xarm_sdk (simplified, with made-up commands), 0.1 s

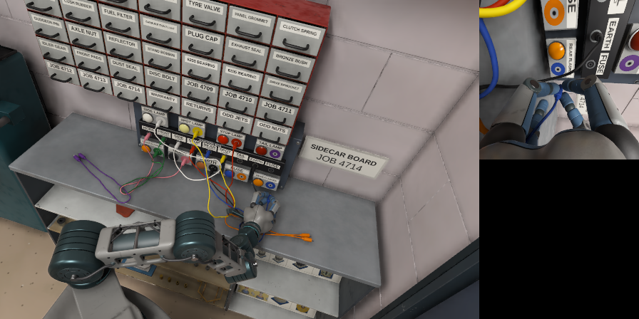R 640 -242 771, 98 -12 -17, 3 -73 68, 6, tips 0 -12 156, 21 0 157, 0 13 156, -47 0 164. Base. Camera -83 -232 1644, 70 12 -70, 30 -94 14
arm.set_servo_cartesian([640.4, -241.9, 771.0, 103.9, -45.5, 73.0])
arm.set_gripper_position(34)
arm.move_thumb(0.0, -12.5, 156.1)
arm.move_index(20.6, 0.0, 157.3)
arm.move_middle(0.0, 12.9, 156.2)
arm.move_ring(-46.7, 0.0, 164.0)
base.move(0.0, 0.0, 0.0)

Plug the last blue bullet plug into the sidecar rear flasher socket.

arm.set_servo_cartesian([660.1, -235.1, 763.0, 103.0, -43.6, 76.1])
arm.set_gripper_position(0)
arm.move_thumb(0.0, 14.6, 138.6)
arm.move_index(20.3, 0.0, 157.2)
arm.move_middle(0.0, -27.5, 121.5)
arm.move_ring(-46.4, 0.0, 164.0)
